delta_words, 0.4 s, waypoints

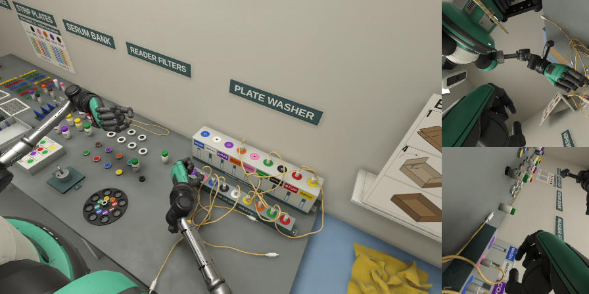R -40 648 537, 59 34 74, -78 -2 63, 6, tips 18 32 106, 18 63 108, 6 43 74, -10 40 66, -22 39 60. L -230 476 583, 99 -10 4, -4 0 100, 6, tips 17 -32 106, 18 -62 108, 6 -44 74, -10 -40 66, -21 -39 59. Base. Camera 754, 5 70 71, 100 -7 0

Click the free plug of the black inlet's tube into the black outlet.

R left 26 down 2 away 13 tipnear 9 cw 25 tipleft 12 close 1t500500500i500500500m500500500r500500500l500500500 L right 0 close 1t500500500i500500500m499500500r500500500l500500500
